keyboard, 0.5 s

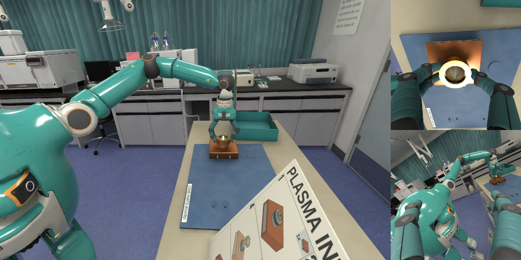R -299 109 83, 3 9 100, 92 39 -7, 126, tips 0 -75 146, 12 74 147, -12 74 147. L 100 377 671, -1 100 -1, 98 1 -19, 49, tips 0 33 145, 12 -32 146, -12 -34 146. Base. Camera 1327, -2 44 90, 100 5 0

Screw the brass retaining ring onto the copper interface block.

L> s3 e64 l1 x15
